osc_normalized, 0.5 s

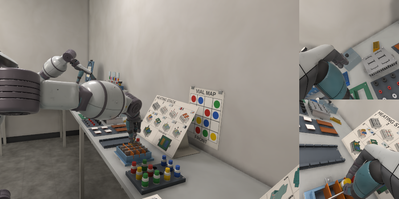R 760 -398 83, 5 8 -100, 77 63 9, 4, tips 21 40 153, 24 73 154, 9 56 78. L 716 339 287, 0 0 -100, -100 0 0, 119, tips 22 14 152, 30 -130 154, 6 -130 154. Base. Camera 268 -1270 458, 55 82 -16, 84 -55 5

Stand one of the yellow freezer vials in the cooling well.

[0.001, 0.001, -0.015, 0.000, 0.000, 0.000, 0.89, -0.012, -0.073, 0.016, -0.008, 0.060, 0.016, 0.000, 0.000, 0.000, 0.000, 0.000, 0.000, 0.000, 0.000, 0.000, -1.00, 0.000, 0.000, 0.000, 0.000, 0.000, 0.000, 0.000, 0.000, 0.000, 0.000, 0.000, 0.000]
